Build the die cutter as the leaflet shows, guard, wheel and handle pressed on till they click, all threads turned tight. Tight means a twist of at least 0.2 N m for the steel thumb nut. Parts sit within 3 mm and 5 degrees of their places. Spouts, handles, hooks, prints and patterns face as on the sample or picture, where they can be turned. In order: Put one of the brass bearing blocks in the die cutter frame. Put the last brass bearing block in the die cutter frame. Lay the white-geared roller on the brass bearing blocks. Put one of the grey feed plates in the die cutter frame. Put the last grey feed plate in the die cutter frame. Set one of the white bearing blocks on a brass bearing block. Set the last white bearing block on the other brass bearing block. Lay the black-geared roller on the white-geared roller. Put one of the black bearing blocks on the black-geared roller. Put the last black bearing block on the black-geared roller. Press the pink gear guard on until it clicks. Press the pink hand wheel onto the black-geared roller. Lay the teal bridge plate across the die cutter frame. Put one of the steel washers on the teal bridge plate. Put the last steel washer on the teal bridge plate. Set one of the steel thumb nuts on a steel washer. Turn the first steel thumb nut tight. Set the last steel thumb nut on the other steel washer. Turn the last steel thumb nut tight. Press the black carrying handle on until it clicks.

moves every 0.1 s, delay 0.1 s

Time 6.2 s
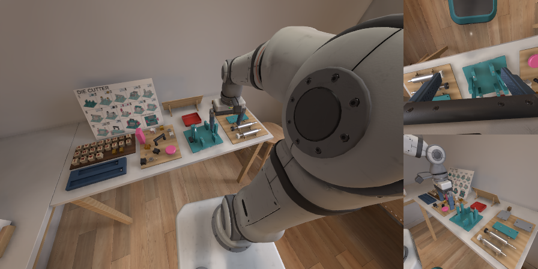C550 R529606350499600500402499482110e535516262

hold
B504500499
B515500495
B526500491
B533500486
B533499484
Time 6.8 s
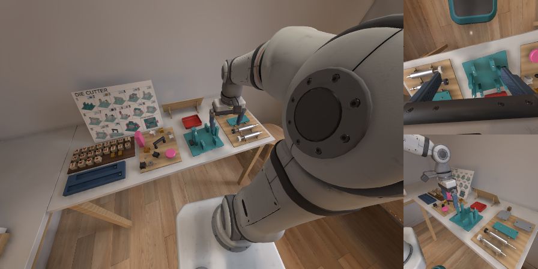C550 R529606350499600500402499482110e535516262

B526499485
B513499490
hold
hold
hold
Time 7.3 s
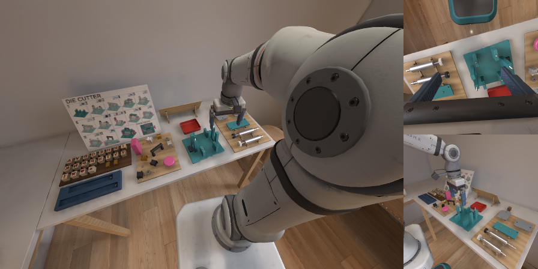C550 R529606350499600500402499482110e535516263

hold
hold
hold
hold
R491499503500499500500 B500500500
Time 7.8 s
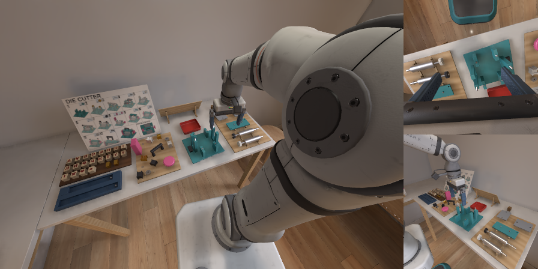C550 R529606350499600500402499482110e535516262

R480500507500498500460
R468508512500498500460
R461516515500498500460
R456520516500498500460
R454522516500498500460
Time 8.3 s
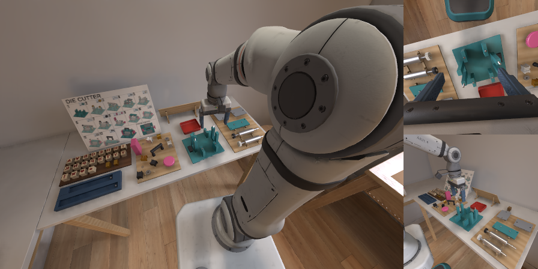C550 R513611356500600500402500478089e533516273

R454523516500498501460
R455523517500498501460
R455523517500498501464
R454522517500498501500
R454522516500498501500
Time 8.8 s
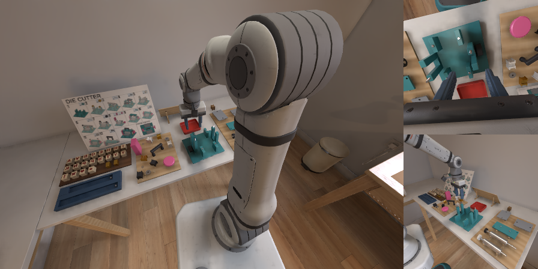C550 R489623364500600499403500475044e523520291

R455523516500498500500
R455523517501498500500
R455523517501498501500
R455522516500497501500
R455522516
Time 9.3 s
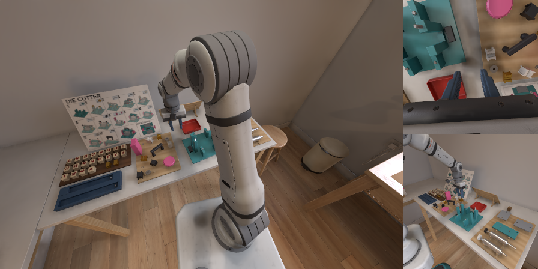C550 R465635372500600499404500471035e509528306

R454523517500498501500
R455523517501498501500
R457523516501498500500
R460523514500498500500
R471522510
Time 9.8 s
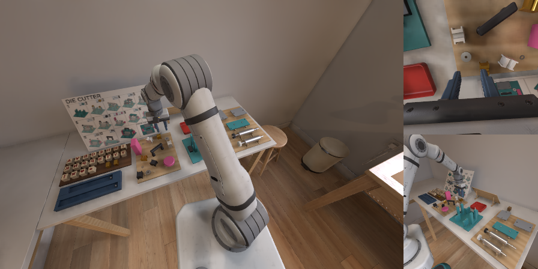C550 R442647381500600499405500467035e493542319

R483520506500499501500
R493511503
R498504501
hold
hold
hold
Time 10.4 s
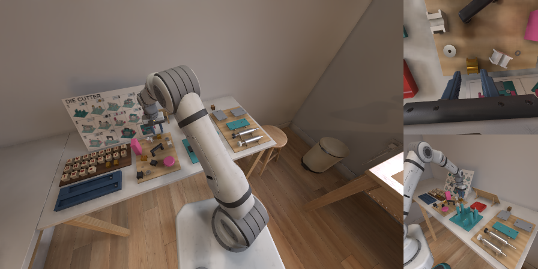C550 R438653382500600499406499467035e489547322

R500506497
R499512496
R498515496
R499513498
R500509499
R500505500
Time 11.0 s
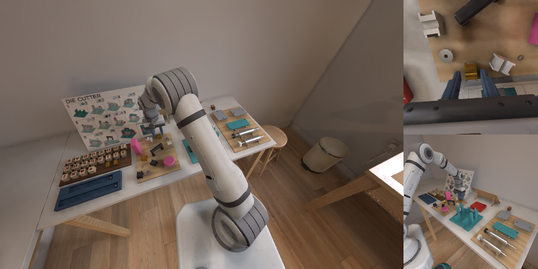C550 R437659381500600499406499467035e488549323

hold
hold
R500500499500500500465
hold
hold
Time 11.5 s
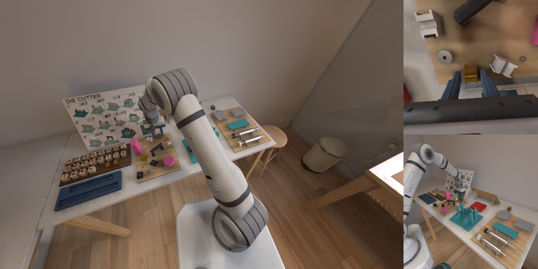C550 R437660381500600499406499467025e487549323

R500499500
hold
hold
R501498500
R502489499
R506479498
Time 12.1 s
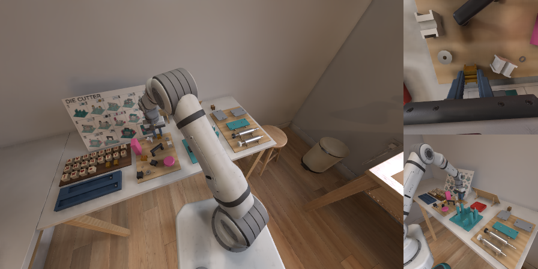C550 R438658381500600499406499467022e488548322

R517471494501499500500
R529469489500498500500
R537470485500498500500
R542474484500498500500
R543477483
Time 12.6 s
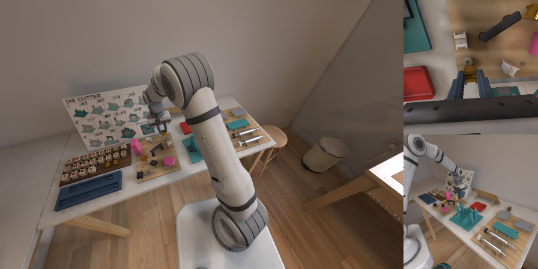C550 R455643374499600500407499464022e500535313

R544478483500498499500
R544478483499498499500
R544478483499498500500
R544478484500498500500
R544478484
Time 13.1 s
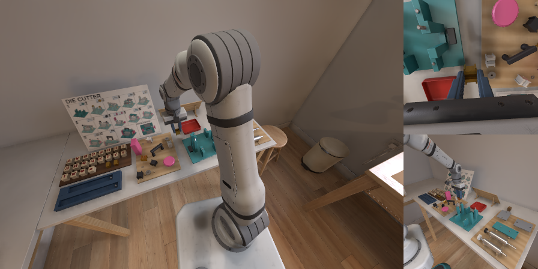C550 R478631366499600500408499460022e516524299

R542480484500499499500
R538485485499498499500
R528494489
R517503494500499500500
R507505498
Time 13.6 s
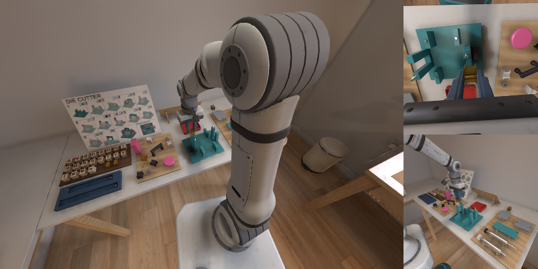C550 R492627360499600499409499458022e525519289

hold
hold
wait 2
R500504500
R501509501
R501514501
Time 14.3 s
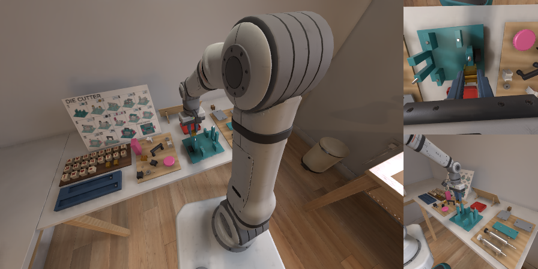C550 R493629360499600499409499458022e524520290

R500516500
R500514499
R500510500
R500511500500499500500
R500516500
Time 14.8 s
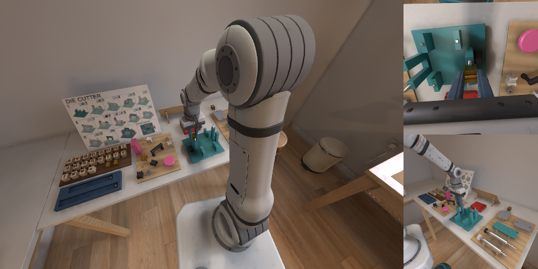C550 R493636360499600500409499458022e523521294

R500522500
R500526499
R500528499
R500526500
R500521500
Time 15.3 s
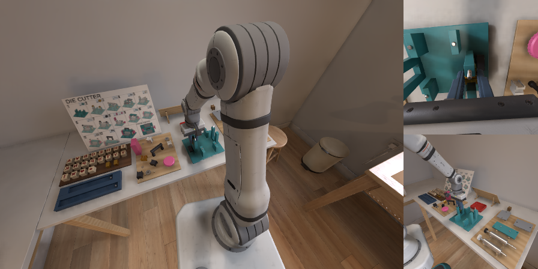C550 R493650360499600499409499458022e519524302

R500515500
R500508500
hold
hold
R500500500500500500510
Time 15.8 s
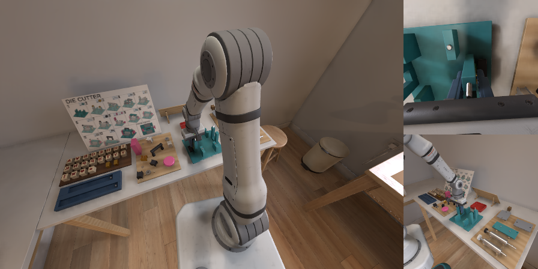C550 R493654360499600499409499458022e518526305

R500500500500500500509
hold
hold
R500498500
R500488500
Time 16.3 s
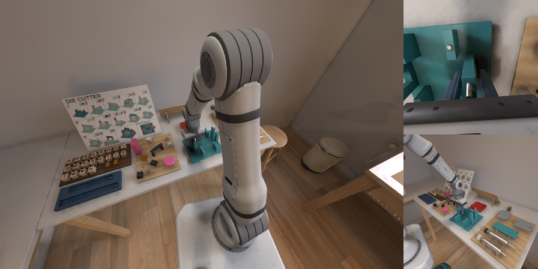C550 R493654360499600499409499458031e518526305

R500476500
R501465500
R500461500500499500500
R497463499500494500500
R493469498500487500500
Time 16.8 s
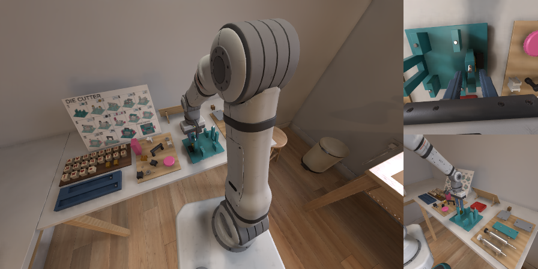C550 R492638360499600500411499455031e522521294

R486479496500483499500
R478488495500482499504
R469497492499482500500
R462504490499482500500
R459509489500482500500
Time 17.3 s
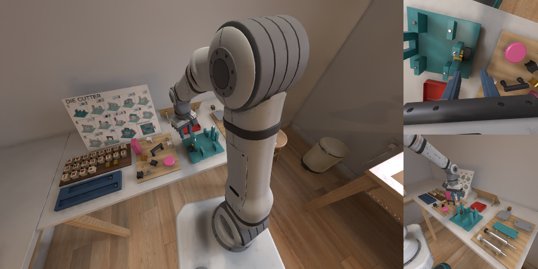C550 R479632357500600499430499429035e519521292

R458512489500482501500
R459512490500481501500
R460512490500481501500
R459512489500482500500
R459512489500482500500
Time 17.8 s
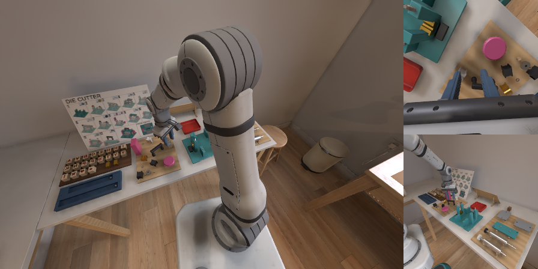C550 R458639351500600499457500410035e508525296

R458512489500482501500
R459512489500482501500
R458513489500483501500
R457514489500483500500
R459515489500483500500
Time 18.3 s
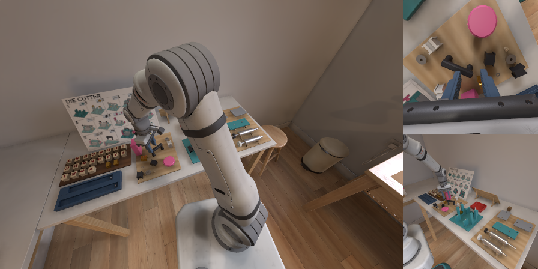C550 R434646344501600500491500400035e494531299

R464515490500484501500
R476515494500486501500
R487514497500488501500
R496508499499493500500
hold
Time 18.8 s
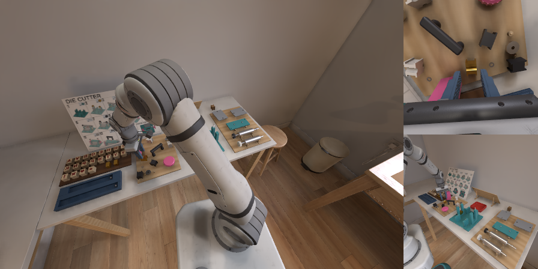C550 R425652342500600499511499401035e485537301

R500500500500500500500
hold
R500501500
R501506500500501500500
R501512499500502500500
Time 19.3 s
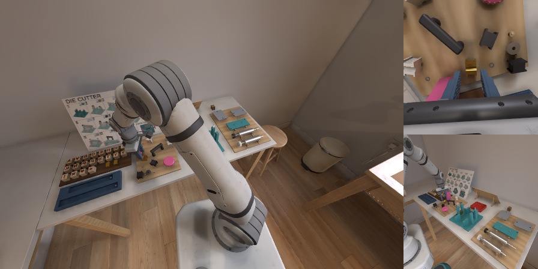C550 R425654342500600499511499401035e484537301

R501515499500502500500
R501514499
R500510500
R500505500
R500502500
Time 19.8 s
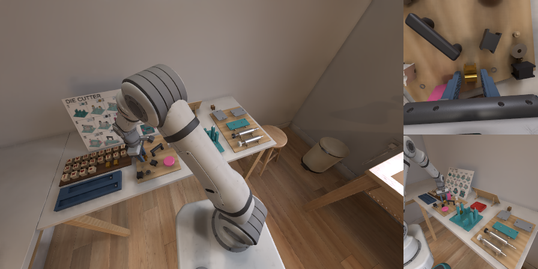C550 R425660342500600499509499400035e482539303

hold
hold
R500499500500501500465
hold
hold
R500500500
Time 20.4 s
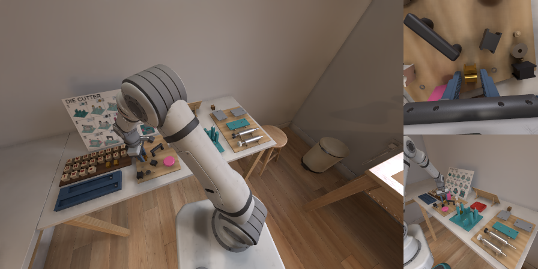C550 R425660342500600499508499400026e482539303

hold
hold
R500498500
R500487500500502500500
R500474500500505500500
R504459501500510501500
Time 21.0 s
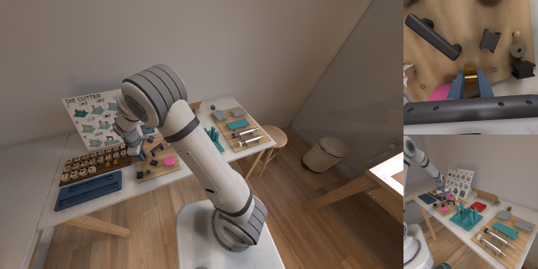C550 R425656342500600499506499400022e485537301

R510451503500514500500
R522452507500516500500
R534460511500517500500
R544472515500516500500
R550480516500515499500
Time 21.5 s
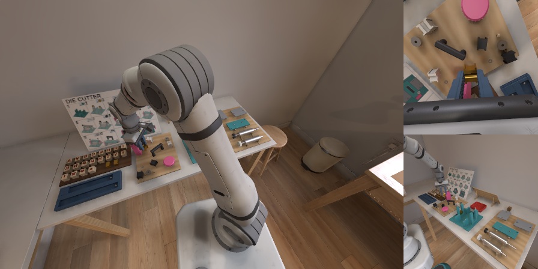C550 R436634345499600499480499402022e500527295

R552485517500515499500
R553486517500515499500
R554486517500514499500
R553486517500514499500
R553486517500514500500
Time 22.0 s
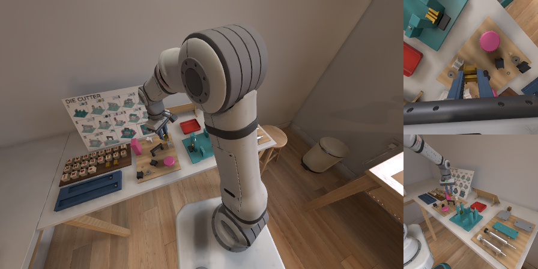C550 R463626354499600499455499411022e515521291

R553486517500514500500
R553486518501514499500
R553486518501515499500
R553486517500515499500
R553486517500514500500
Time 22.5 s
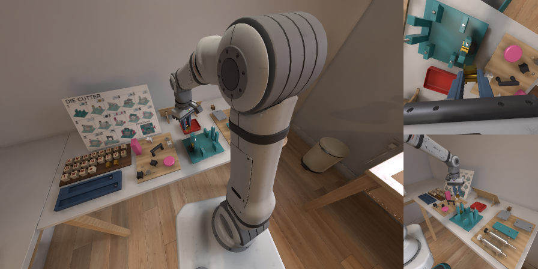C550 R494618364499600499431499428022e526519287

R552487518500514499500
R552489518500515499500
R549500516500517499500
R542514514500517500500
R527532510500514500500
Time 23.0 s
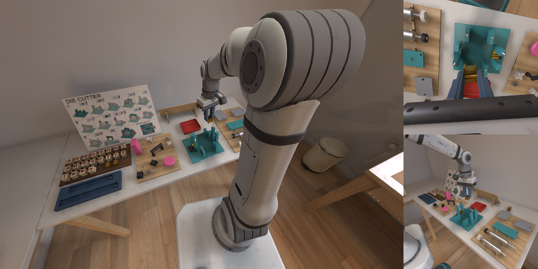C550 R519617373499600499413498450022e531519290

R514543506500510499500
R505539502500505499500
R501528500
R500514499
R499504500501500500500
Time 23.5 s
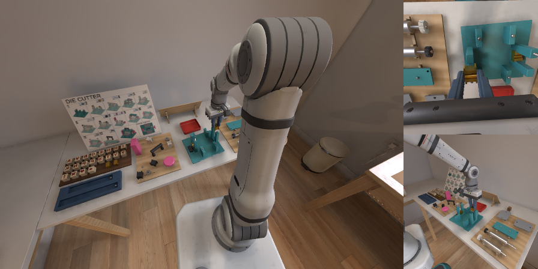C550 R523633374499600499409499458022e531522298

hold
hold
R500502501
R500505501
R500506501
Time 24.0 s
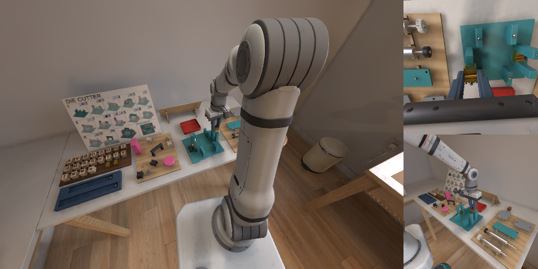C550 R523634374499600500409499458022e531522299

R500507500
R500512500
R500518500
R500523500
R500525500
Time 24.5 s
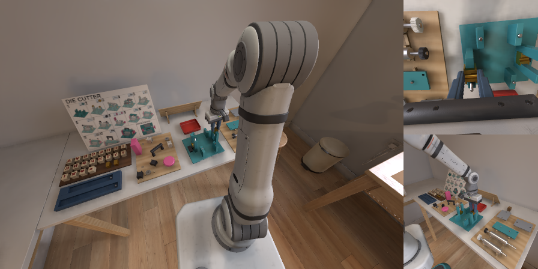C550 R523642375499600500409499458022e531524304

R500526499
R500525500
R500520500
R500514499
R500507499
